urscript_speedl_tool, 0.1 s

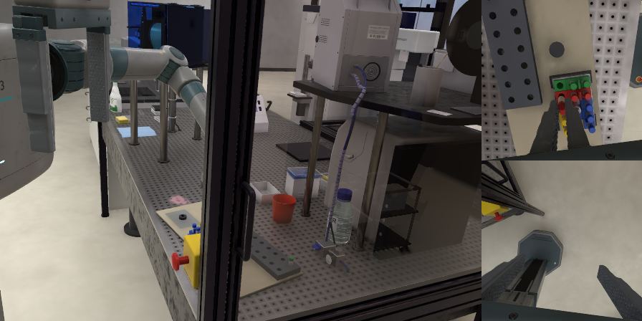R -197 151 505, 0 100 0, -14 0 -99, 128. L -20 636 1188, 0 100 0, -82 0 -57, 12. Base. Camera 1597, 2 34 94, 100 -7 0

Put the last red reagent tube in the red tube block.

speedl(in_tool([0.000, 0.000, 0.000, 0.00, 0.00, 0.00]), a=5) # right
rq_move(0) # right
speedl(in_tool([-0.004, 0.003, 0.089, 0.00, 0.00, 0.00]), a=5) # left
rq_move(255) # left
set_base([0.000, 0.000, 0.00])
